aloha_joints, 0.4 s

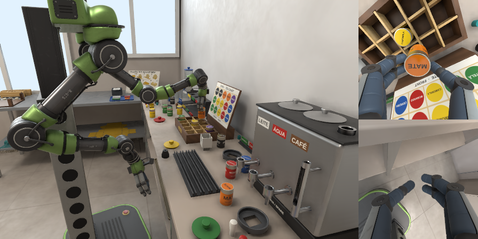R joints -4 -56 130 -3 -49 115, 175 -304 740, 14 -61 -78, -50 -72 48, 12, tips 0 -15 146, 12 14 147, -12 14 147. L joints -17 44 69 -32 -88 -131, 725 85 950, -1 1 -100, 78 63 0, 40, tips 0 28 145, 12 -29 147, -12 -28 146. Torso joints 577. Base. Camera -63 -1052 1358, 45 83 -34, 88 -47 0
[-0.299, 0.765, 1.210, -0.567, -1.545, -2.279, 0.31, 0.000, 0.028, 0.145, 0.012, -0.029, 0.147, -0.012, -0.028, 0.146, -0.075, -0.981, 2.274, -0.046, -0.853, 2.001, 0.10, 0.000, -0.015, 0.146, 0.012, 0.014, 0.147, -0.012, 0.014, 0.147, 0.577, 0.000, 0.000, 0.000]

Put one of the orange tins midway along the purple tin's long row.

[-0.324, 0.789, 1.166, -0.571, -1.530, -2.260, 0.20, 0.000, 0.014, 0.141, 0.012, -0.015, 0.144, -0.012, -0.016, 0.143, -0.073, -0.981, 2.274, -0.045, -0.853, 1.998, 0.09, 0.000, -0.015, 0.145, 0.012, 0.013, 0.147, -0.012, 0.014, 0.147, 0.577, 0.000, 0.000, 0.000]
